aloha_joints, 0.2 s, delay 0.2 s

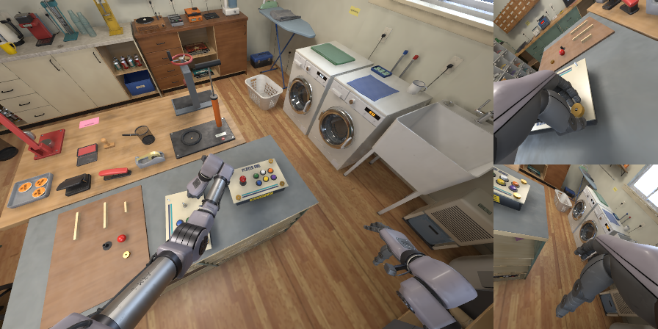R joints -30 65 126 28 -50 44, 399 -420 194, 0 0 -100, 100 0 0, 96, tips 15 -12 123, 26 105 124, 5 106 125, -16 106 122, -40 102 103. L joints 36 -4 45 -30 -108 137, 513 322 72, 2 2 -100, 71 -70 0, 31, tips 15 -24 124, 23 -70 125, 5 -70 125, -11 -40 66, -27 -38 60. Torso joints 775. Base. Head 11 57. Camera 228 14 855, 53 11 -84, 20 -98 0
[0.628, -0.078, 0.785, -0.515, -1.885, 2.388, 0.32, 0.015, -0.024, 0.124, 0.023, -0.070, 0.125, 0.005, -0.070, 0.125, -0.011, -0.040, 0.066, -0.027, -0.038, 0.060, -0.517, 1.132, 2.207, 0.484, -0.878, 0.774, 1.00, 0.015, -0.012, 0.123, 0.026, 0.105, 0.124, 0.005, 0.106, 0.125, -0.016, 0.106, 0.122, -0.040, 0.102, 0.103, 0.775, 0.000, 0.000, 0.000, 0.200, 0.999]

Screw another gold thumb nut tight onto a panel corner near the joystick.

[0.755, -0.059, 0.568, -0.386, -1.922, 2.710, 0.33, 0.015, -0.024, 0.124, 0.022, -0.071, 0.125, 0.005, -0.070, 0.126, -0.011, -0.040, 0.066, -0.027, -0.038, 0.060, -0.513, 1.129, 2.207, 0.488, -0.881, 0.769, 1.00, 0.015, -0.012, 0.123, 0.026, 0.105, 0.124, 0.005, 0.106, 0.125, -0.016, 0.106, 0.122, -0.040, 0.102, 0.103, 0.775, 0.000, 0.000, 0.000, 0.197, 1.000]
